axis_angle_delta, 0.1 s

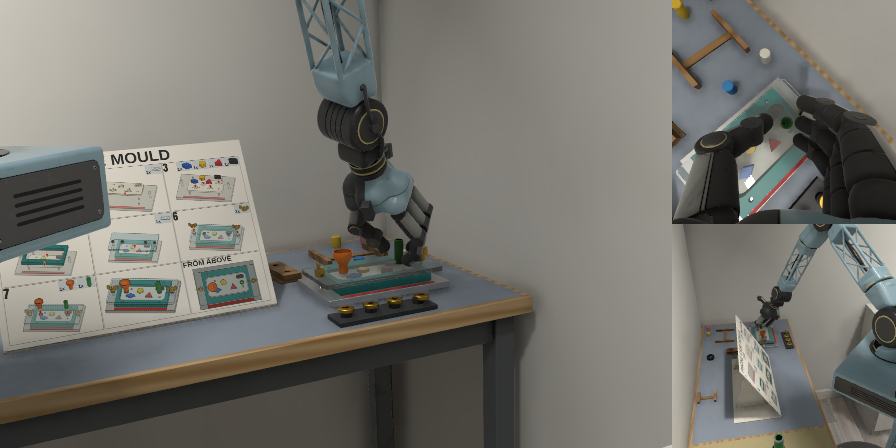R 838 -185 874, 56 -4 -83, 0 -100 5, 29, tips 0 -27 176, 30 24 178, 0 25 178, -30 25 178. Camera -428 -617 1198, 90 39 -21, 39 -92 -5

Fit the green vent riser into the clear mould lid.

position: 0.0 0.0 0.1; thumb: 0.0 0.1 0.0; index: 0.0 0.0 0.0; ring: 0.0 0.2 0.1
